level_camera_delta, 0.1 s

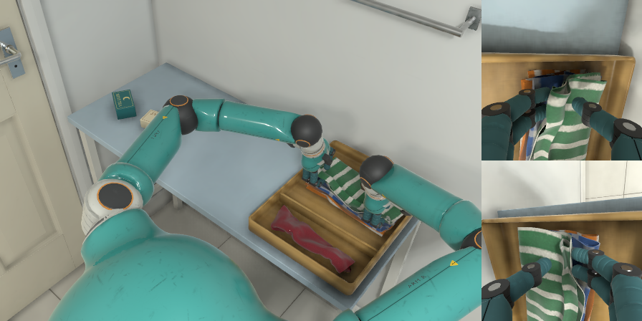R 356 911 799, 29 90 33, -59 44 -67, 23, tips 0 -21 146, 12 20 147, -12 19 146. L 226 911 937, 30 89 34, 58 -46 67, 24, tips 0 21 145, 12 -20 146, -12 -20 146. Base. Camera 966, 1 68 73, 100 -1 0

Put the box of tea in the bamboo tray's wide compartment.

R496499495495500504501t500500500i500500500m500500500 L495499495495501504501t500500500i500500500m500500500 B500500500
